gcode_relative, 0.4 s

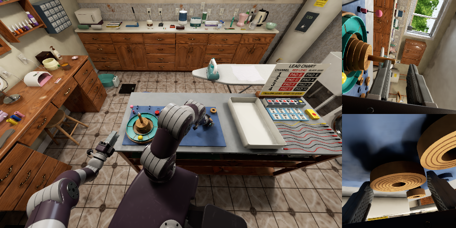R -111 -699 42, -29 -60 -75, 91 -42 -1, 90. L 406 -281 194, 6 -100 0, 0 0 100, 28. Base. Head -69 52. Camera -33 -74 847, 22 -57 -79, -93 -36 0

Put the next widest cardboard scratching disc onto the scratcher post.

T1 G91 G1 X0.3 Y0.0 Z-0.1 A0.0 B0.0 C0.0 S83.6
